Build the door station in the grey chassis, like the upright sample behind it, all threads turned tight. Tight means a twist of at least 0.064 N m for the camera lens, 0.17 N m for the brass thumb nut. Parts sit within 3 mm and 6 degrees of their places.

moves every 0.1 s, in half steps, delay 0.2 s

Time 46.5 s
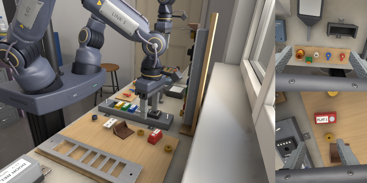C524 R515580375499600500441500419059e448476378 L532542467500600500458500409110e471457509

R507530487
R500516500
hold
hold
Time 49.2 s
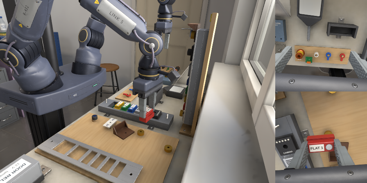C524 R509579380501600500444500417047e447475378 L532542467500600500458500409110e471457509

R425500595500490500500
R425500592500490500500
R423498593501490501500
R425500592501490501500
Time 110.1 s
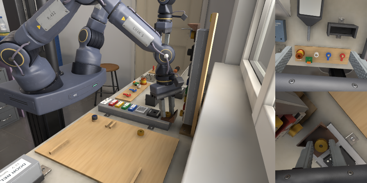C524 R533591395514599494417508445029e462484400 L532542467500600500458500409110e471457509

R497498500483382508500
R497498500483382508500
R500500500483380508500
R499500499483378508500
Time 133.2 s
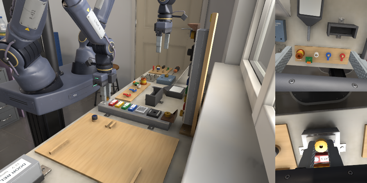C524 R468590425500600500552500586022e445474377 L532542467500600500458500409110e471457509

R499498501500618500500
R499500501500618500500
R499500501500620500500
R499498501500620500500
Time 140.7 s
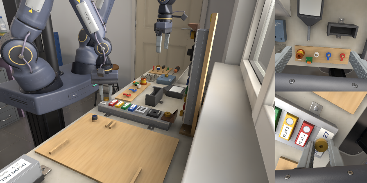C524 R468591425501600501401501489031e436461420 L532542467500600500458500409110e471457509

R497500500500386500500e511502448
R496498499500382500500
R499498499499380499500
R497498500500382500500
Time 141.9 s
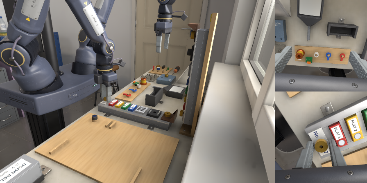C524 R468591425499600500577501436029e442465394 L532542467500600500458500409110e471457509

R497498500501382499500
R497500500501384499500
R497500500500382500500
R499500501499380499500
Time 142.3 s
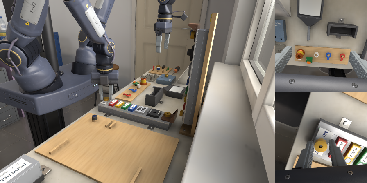C524 R468591425500600500599500516029e444469385 L532542467500600500458500409110e471457509

R500498500499384499500
R499500499500382500500
R499500499500380500500
R497500500500390500488
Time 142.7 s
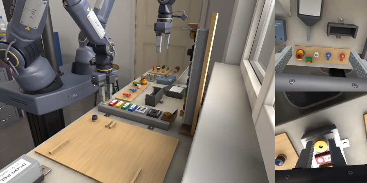C524 R468591425500600499553501585029e446474378 L532542467500600500458500409110e471457509

R497498500500426500500
R499498501500468500500
hold
hold
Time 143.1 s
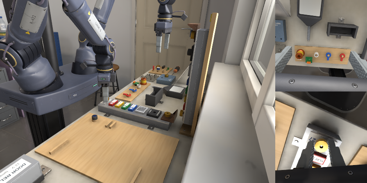C524 R468591425500600500492500600023e447478373 L532542467500600500458500409110e471457509

hold
R499500499500500500492
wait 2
R499500499500548500500
R497500500500594500500
R497500500500616500500
R497500500500618500500
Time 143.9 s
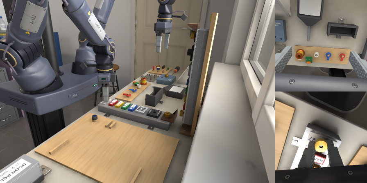C524 R468591425500600500502500600022e447478373 L532542467500600500458500409110e471457509

R497500500500620500500
R497500500500618500500
R499500501500618500500
R499500501500620500500
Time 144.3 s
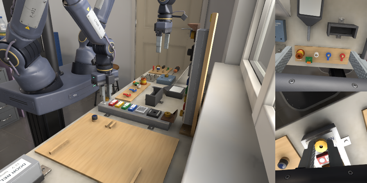C524 R468591425499600500577500564022e445472380 L532542467500600500458500409110e471457509

R499500501500618500500
R499500501500616500500e494484534
R499500501500618500500
R499500501500618500500
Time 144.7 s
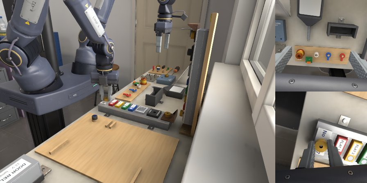C524 R468591425500600500599500485022e443468388 L532542467500600500458500409110e471457509

R499500501500620500500
R499500501500620500500
R499500501500616500500
R499500501500620500500
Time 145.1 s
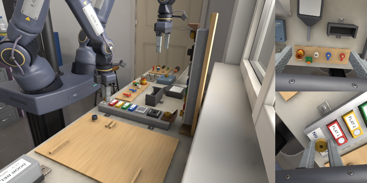C524 R468591425500600500553500415022e441464396 L532542467500600500458500409110e471457509

R500500500500618500500
R500500500501618501500
R500500500500620500500
R500500500500620500500
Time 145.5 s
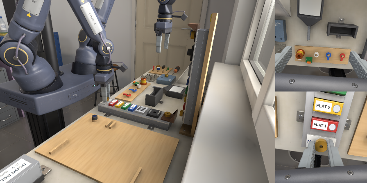C524 R468591425500600500472500404022e439462406 L532542467500600500458500409110e471457509

R500500500500616500500
R500500500500610500510
R500500500500572500507
R500500500500522500500
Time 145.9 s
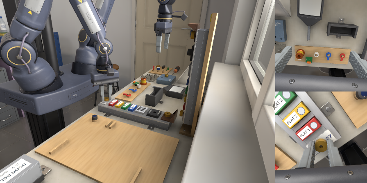C524 R468591425500600500409500459022e437461416 L532542467500600500458500409110e471457509

R500500500500460500500
R497500500500410500500
R496500499500384500500
R497498500500378500500
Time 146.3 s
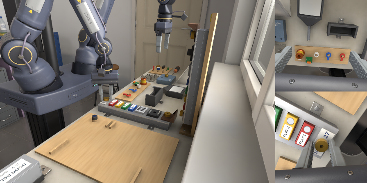C524 R468591425500600500402500479029e436461418 L532542467500600500458500409110e471457509

R497498500500382500500
R497498500500382500500e512508446
R497500500500382500500
R499500499501382499500
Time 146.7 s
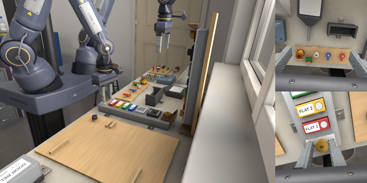C524 R468591425500600500451500413029e438461409 L532542467500600500458500409110e471457509

R499500499501380499500
R499498499500382500500
R497498500499380499500
R497500500500382500500
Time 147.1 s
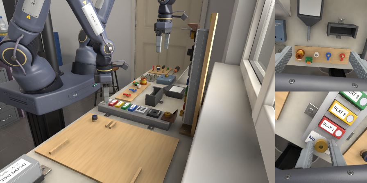C524 R468591425500600501533501406029e441464398 L532542467500600500458500409110e471457509

R497500500500384500500
R500498500500382500500
R497498500500382500500
R497500500500382500500
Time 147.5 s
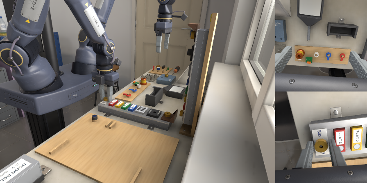C524 R468591425499600500593501464029e443467389 L532542467500600500458500409110e471457509

R497500500501382499500
R499500501501382499500
R499500499500382500500
R499500499500382500500
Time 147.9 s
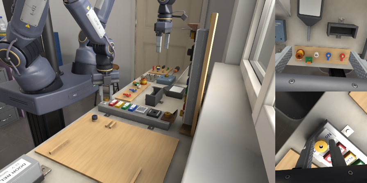C524 R468591425499600500589500546029e445472381 L532542467500600500458500409110e471457509

R499498501500384500500
R499498501501388499487
R497500500501428499500
R497500497499468499500
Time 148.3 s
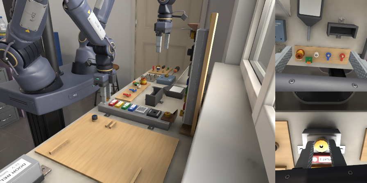C524 R468591425499600500524500597029e447477374 L532542467500600500458500409110e471457509

hold
hold
hold
hold
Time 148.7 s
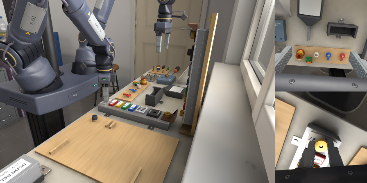C524 R468591425500600500490500599022e447479372 L532542467500600500458500409110e471457509

R499498499500502500490
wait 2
R499500499500544500500
R499500499500588500500
R497500500500608500500
R497500500500612500500
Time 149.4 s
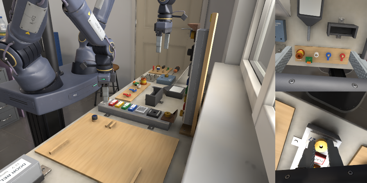C524 R468591425500600500501500600022e447478373 L532542467500600500458500409110e471457509

R497500500500612500500
R497500500500610500500
R499500501500610500500
R499500501500608500500
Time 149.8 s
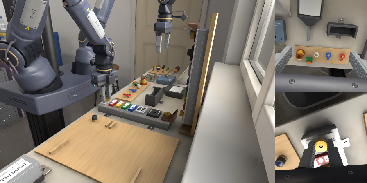C524 R468591425500600500571500570022e445473379 L532542467500600500458500409110e471457509

R499500501500608500500
R499500501500608500500
R499500501500610500500
R499500501500608500500
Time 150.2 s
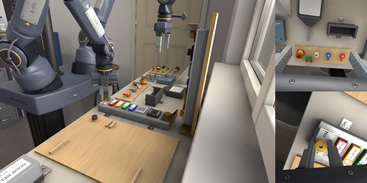C524 R468591425500600500600500499022e444469386 L532542467500600500458500409110e471457509

R499500501500608500500
R499500501500604500500
R499500501500584500500
R500500500500562500500
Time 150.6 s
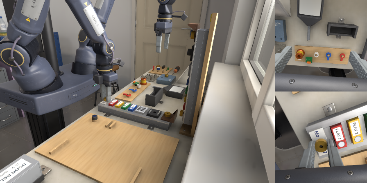C524 R468591425500600500569500428022e442465395 L532542467500600500458500409110e471457509

R500500500501550499500
R500500500501548499500
R500500500500550500500
R499500501500550500500e498498510
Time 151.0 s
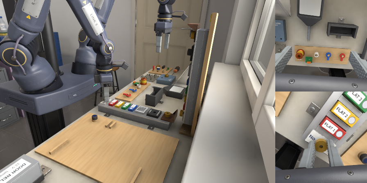C524 R468591425500600500525500403022e440463400 L532542467500600500458500409110e471457509

R499500501500550500500
R500500500500548500500
R500500500500548500500
R500500500501546499500
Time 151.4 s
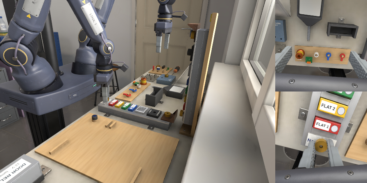C524 R468591425500600500489500401022e440463403 L532542467500600500458500409110e471457509

R500500500501538499500
R500500500500526500500
R497500500500496500500
hold
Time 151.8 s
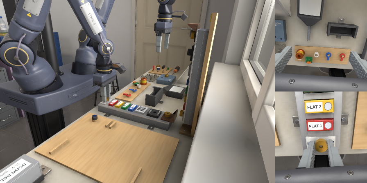C524 R468591425500600500460500408022e439462406 L532542467500600500458500409110e471457509

hold
hold
hold
R497498500500498500511
hold
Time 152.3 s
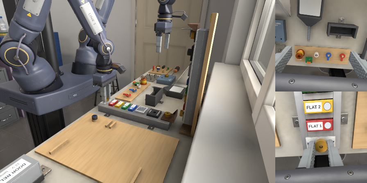C524 R468591425500600500460500408022e439462406 L532542467500600500458500409110e471457509

hold
hold
R500498500
R500482500
R497464494500498500500
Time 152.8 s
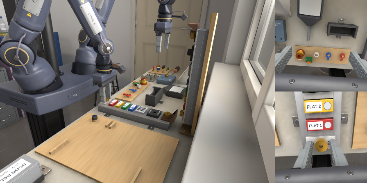C524 R468591425500600500461500408033e439462406 L532542467500600500458500409110e471457509

R491446470500492500500
R481442440500486500500
R475460408500478500500
R470488391499474499500
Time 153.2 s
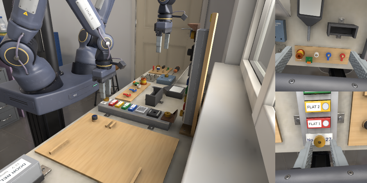C524 R468584423500600500463500407033e433459402 L532542467500600500458500409110e471457509

R471516395499474499500
R478532416500480500500
R487538452499488501500
R495534480
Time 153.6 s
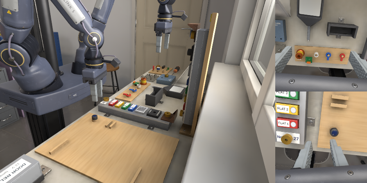C524 R462581402501600500480500402033e422457387 L532542467500600500458500409110e471457509

R499520499
hold
hold
hold
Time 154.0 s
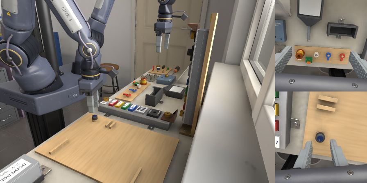C524 R461587396500600500485500401033e427459385 L532542467500600500458500409110e471457509

R499510501501510499500
R497524503501518499500
R497536503500518500500
R497540503500514500500
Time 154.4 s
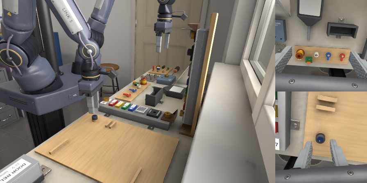C524 R461589396500600500480500402033e427460385 L532542467500600500458500409110e471457509

R499532501500508500500
R497522500499504499484
R499512501
R499504501500500500500
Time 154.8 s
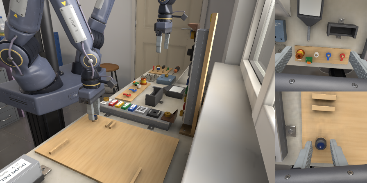C524 R461596396500600500472500404033e436463388 L532542467500600500458500409110e471457509

hold
hold
hold
R497500500500500500495
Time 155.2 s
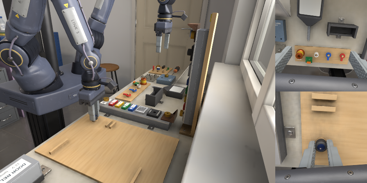C524 R461597396500600500472500404020e438464389 L532542467500600500458500409110e471457509

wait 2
R497484500
R500464500
R508436500500498500500
R524420502500494500500
R559436504500488500500
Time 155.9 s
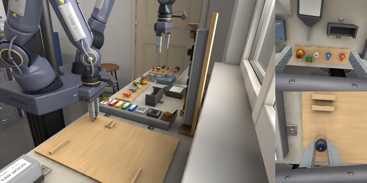C524 R461593396500600500472500404020e434462388 L532542467500600500458500409110e471457509

R593468507500482500500
R616490508500480500500
R619498508500478500500
R616500508501478499500
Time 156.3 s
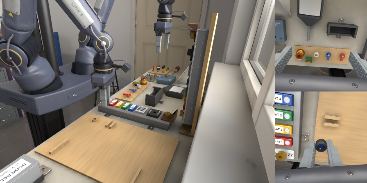C524 R476582397500600500482500402020e428460385 L532542467500600500458500409110e471457509

R614500506500478497500
R617498506500478497500
R613500508499478499500
R597512506499482499500
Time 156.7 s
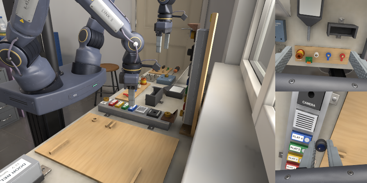C524 R501582399500600500497500400020e443468386 L532542467500600500458500409110e471457509

R575522506500486497500
R541526502
R514522500
hold
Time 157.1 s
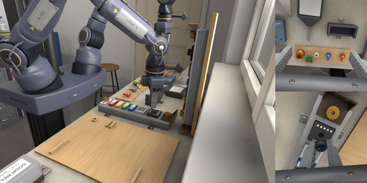C524 R519585401500600500510500400020e456479387 L532542467500600500458500409110e471457509

R497502500500500500500
hold
hold
hold
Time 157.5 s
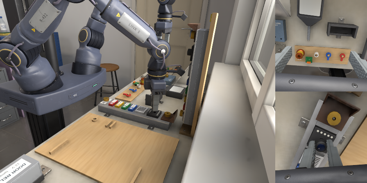C524 R520587401501600500510500400020e458482388 L532542467500600500458500409110e471457509

R497502500
R496504499
R497508497
R499508499
R497508500
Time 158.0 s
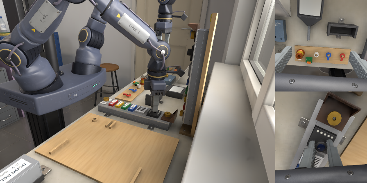C524 R520588401500600500510500400020e458482388 L532542467500600500458500409110e471457509

R497506500
hold
hold
hold
